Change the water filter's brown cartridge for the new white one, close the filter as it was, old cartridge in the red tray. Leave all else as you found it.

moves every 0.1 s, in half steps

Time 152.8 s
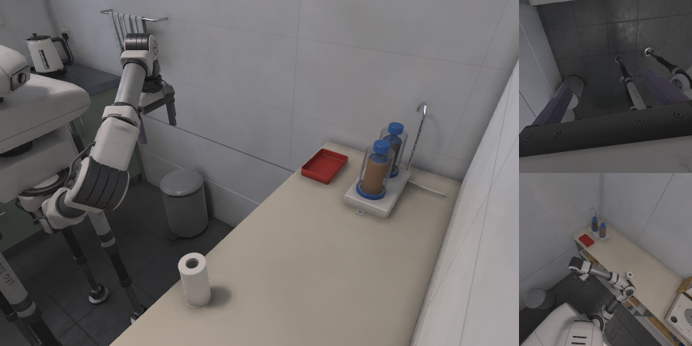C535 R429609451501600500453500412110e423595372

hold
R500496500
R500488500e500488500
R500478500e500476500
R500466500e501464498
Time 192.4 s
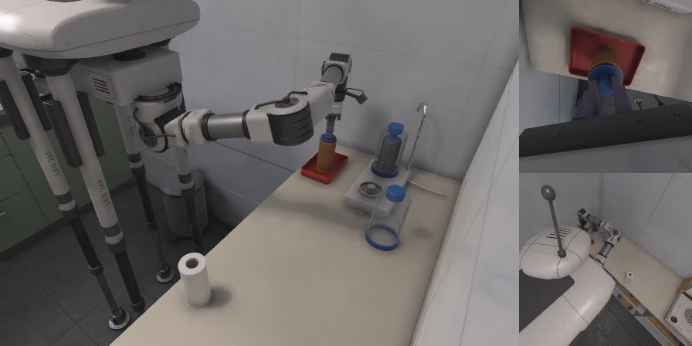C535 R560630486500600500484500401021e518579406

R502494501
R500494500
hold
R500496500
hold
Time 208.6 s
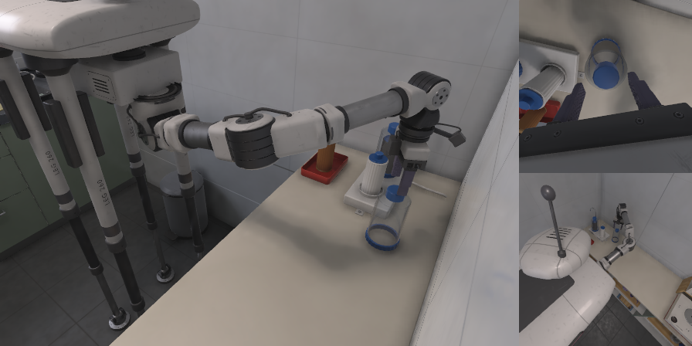C535 R585619402500600500484500401060e499576378

R500546500500496500500
R500532500
R500516500
hold
hold
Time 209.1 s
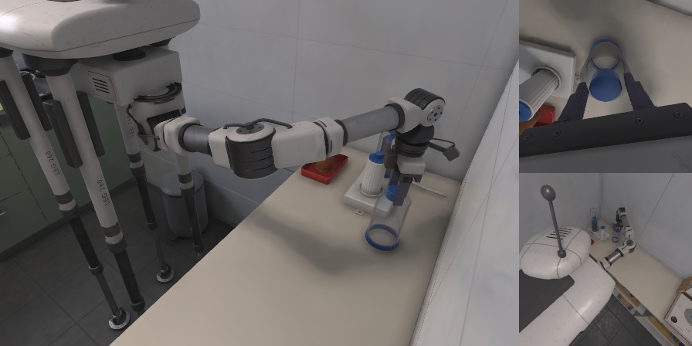C535 R585626402500600500486500401056e498580377

R499500502500500500460
R499500502500500500460
R500500500500500500460
hold
R502500501500500500460
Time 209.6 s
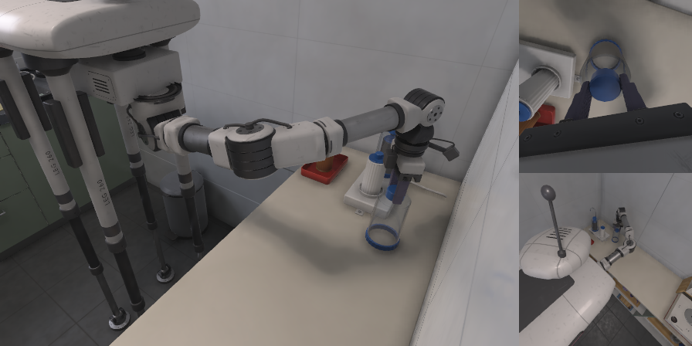C535 R584626402500600500486500401043e498580377

R502500501500500500490
R500500500500500500490
R500500500500500500490
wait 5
R500488500
R500472500
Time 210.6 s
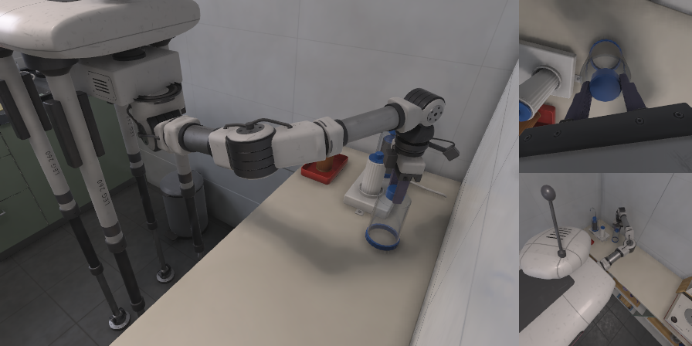C535 R585626402500600500486500401043e498579377

R500442500
R502416501
R502396507500498500500
R502390510
R503390521498498499500
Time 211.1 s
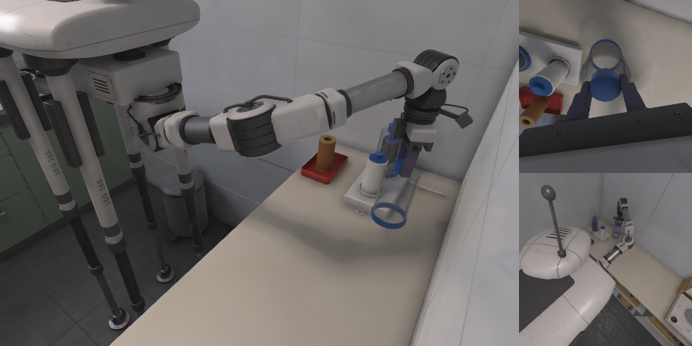C535 R585604404500600500487500401043e500569383

R503394530498498499500
R503404542
R505418552500498500500
R506438566
R507452577499498502500
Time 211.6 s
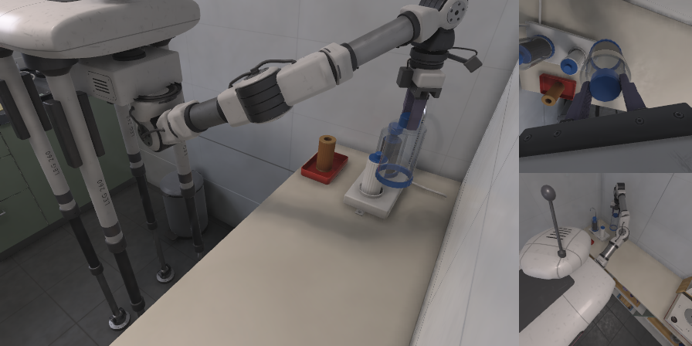C535 R585581416500600500488500401043e504559396

R508462592500496500500
R510470601
R508488600500498500500
R506504587
R502516555
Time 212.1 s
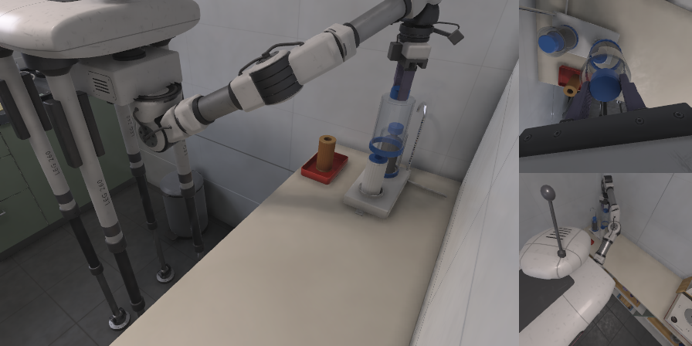C535 R587576440500600500490500400043e510556411

R502522525
R500516506
hold
hold
hold
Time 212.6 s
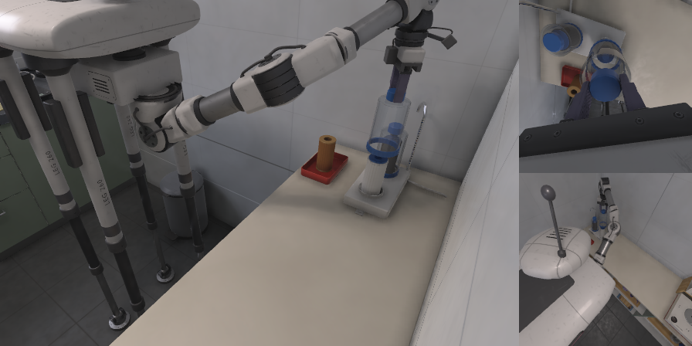C535 R587579443500600500490500400043e511557411

R500510500
R500524500
R498546499e494512473
R498564499
R498580499
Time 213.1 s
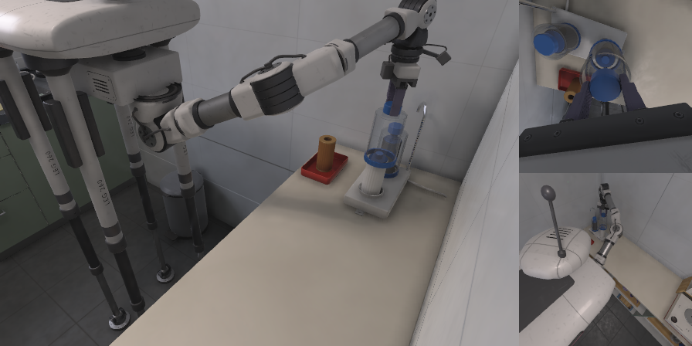C535 R587590443500600500490500400043e510560406

R499588502
R499590502500498500500
R497584500
R497568500
R498550499
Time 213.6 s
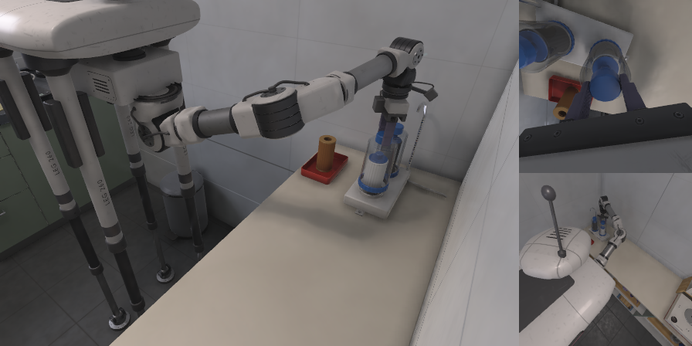C535 R587612443500600500491500400043e511570398

R500534500
R500522500502506501500
R500510500502536501500
R500502500498570499500
R501502498498598499500
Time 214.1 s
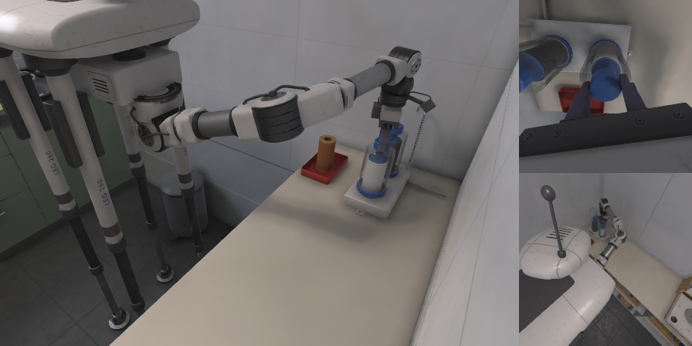C535 R587615443500600501459500409043e511572396

R501502498498610499500
R501502498497614500500
R501502498497616500500
R500502497499616502500
R500502497499616502500e493476508
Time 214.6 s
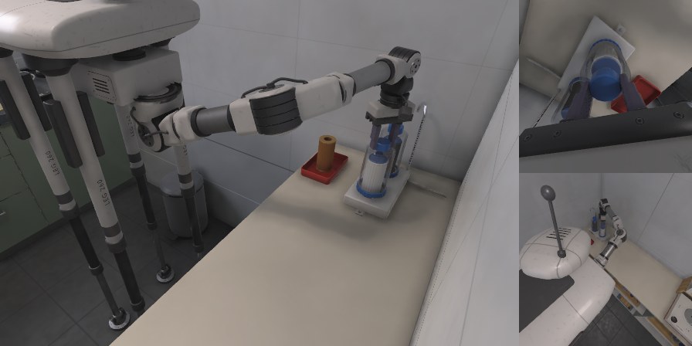C535 R587616444501600501401501489043e510568397

R498502496499616502500
R498502496499616502500e502500501
R498502496499616502500
R498502496500616503500
R497502497500616503500e503506500
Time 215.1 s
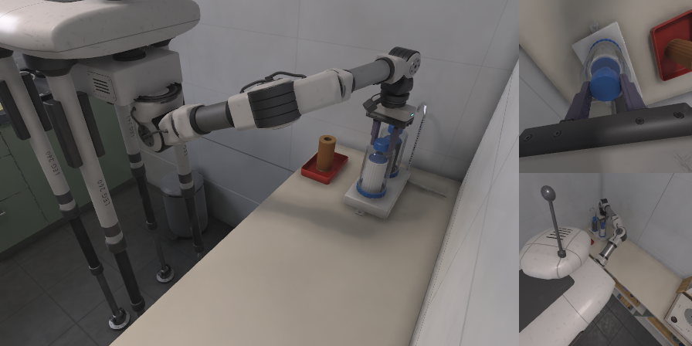C535 R587616444501600500440501580043e509565398

R497502497500616503500
R497500497500616503500e500500500
R496500499500616503500e501504498
R496500499500616503500
R496500499502616501500e500500500
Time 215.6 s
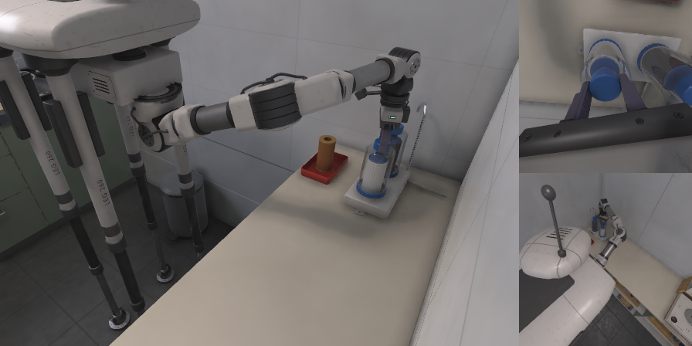C535 R587616443501600499540500592043e509566398

R496500499502616501500e503510497
R497500500502614501500
R497500500502614501500
R497500500502616501500e500502497
R497500500503616500500
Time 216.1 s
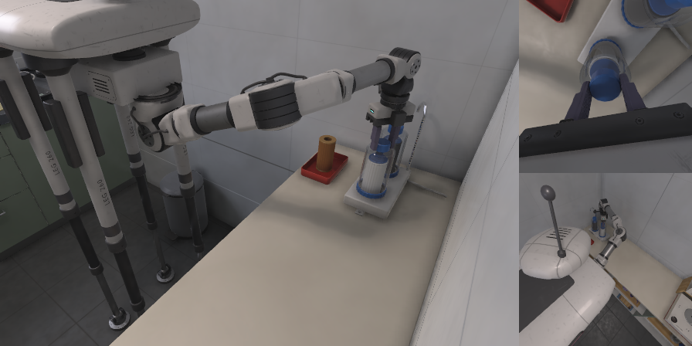C535 R587616443500600499599500512043e509566398

R499500502503614500500
R499500502501606498500
R499500502500590500500e496492502
R500500500500554500500
R500500500500522500500
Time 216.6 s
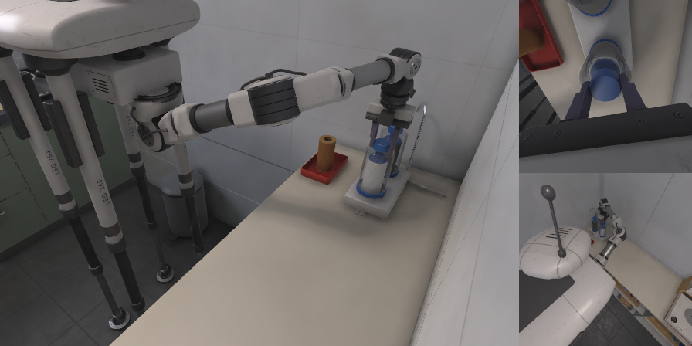C535 R587616443500600500582500443043e509564398

hold
hold
R500500500501500498510
hold
hold
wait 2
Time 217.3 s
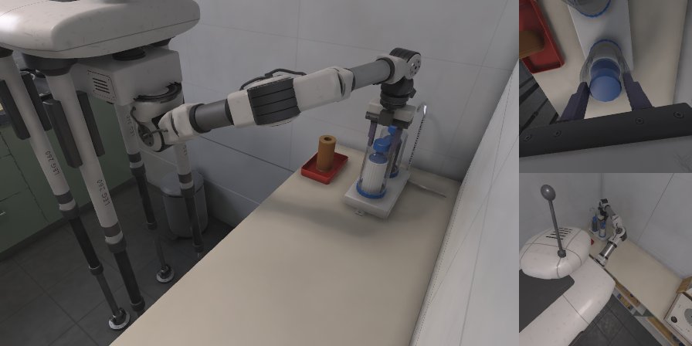C535 R587616443500600500581500442053e508564398

hold
R500500500500494500500
R500500500500464500500
R502500501500428500500
R500500500500402500500
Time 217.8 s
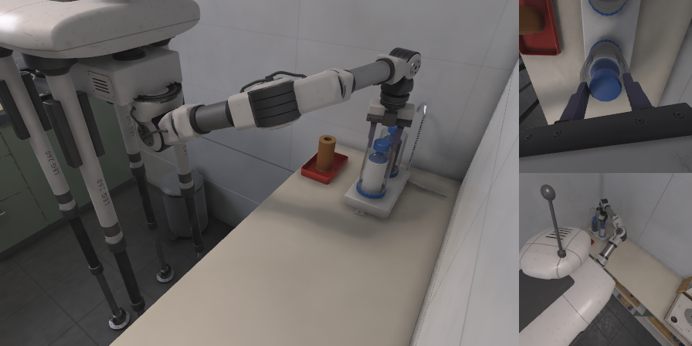C535 R587616443500600500596500473053e509565398

R500500500500390500500
R500500500500386500500
R500500500500386500500
R500500500500384500500
R500500500500384500500
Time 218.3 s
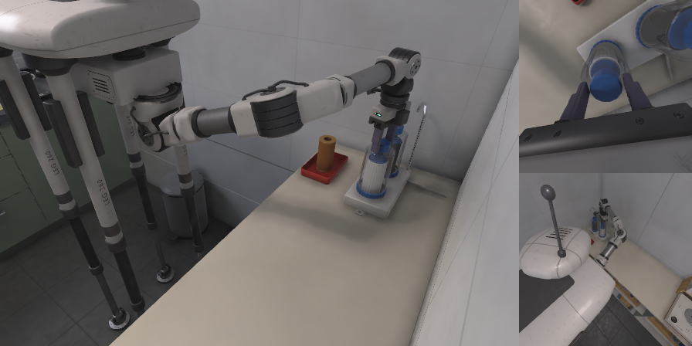C535 R587616443500600500573500569053e510569397

R500500500500384500500
R502500501501384498500
R502500501501384498500
R500500500500384500500
R500500500500384500500
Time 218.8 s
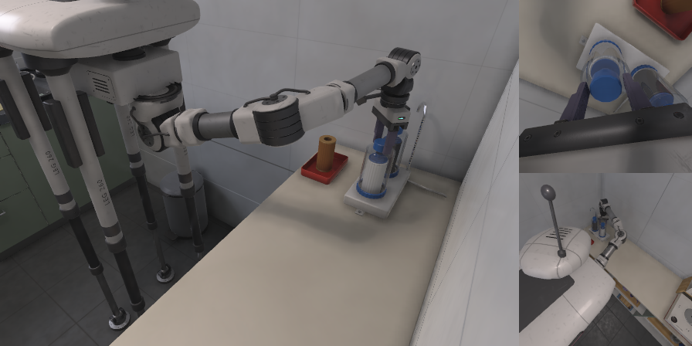C535 R587616443500600500488500599053e511573396

R500500500500384500500
R500500500500386500500
R500500500500386500500
R500500500500384500500
R499500502500384500500
